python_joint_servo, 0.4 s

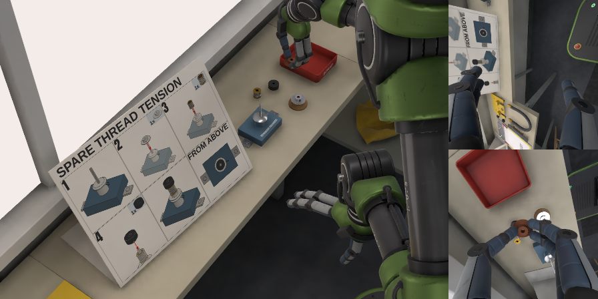R joints -2 7 80 -15 -50 -156, 579 -225 108, 0 1 -100, -96 28 1, 17, tips 0 -17 145, 12 16 147, -12 17 147. L joints -42 -53 135 3 -85 41, 200 184 188, 57 0 -82, -82 0 -57, 126, tips 0 75 145, 12 -74 147, -12 -74 147. Torso joints 812. Base. Camera -194 878 1349, 44 -48 -76, -76 -65 -2
right.servo_j([-0.032, 0.123, 1.404, -0.259, -0.868, -2.721])
right.gripper.move(0.017)
right.move_thumb(0.000, -0.017, 0.145)
right.move_index(0.012, 0.016, 0.147)
right.move_middle(-0.012, 0.017, 0.147)
left.servo_j([-0.729, -0.929, 2.350, 0.056, -1.481, 0.722])
left.gripper.move(0.126)
left.move_thumb(0.000, 0.075, 0.145)
left.move_index(0.012, -0.074, 0.147)
left.move_middle(-0.012, -0.074, 0.147)
torso.move(0.812)
base.move(0.000, 0.000, 0.000)

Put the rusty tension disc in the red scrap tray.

right.servo_j([0.159, 0.210, 1.203, -0.229, -0.733, -2.785])
right.gripper.move(0.002)
right.move_thumb(0.000, -0.008, 0.142)
right.move_index(0.012, 0.009, 0.144)
right.move_middle(-0.012, 0.010, 0.144)
